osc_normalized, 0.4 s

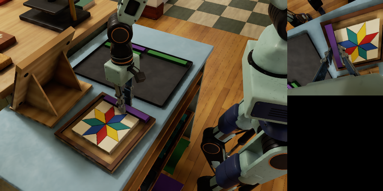R 456 94 54, 0 0 -100, 36 93 0, 23. Base. Camera 253 678 689, 17 -70 -70, -97 -23 0

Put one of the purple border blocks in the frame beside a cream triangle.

[0.000, 0.000, -0.013, -0.007, -0.002, 0.000, 0.74, 0.000, 0.000, 0.000]
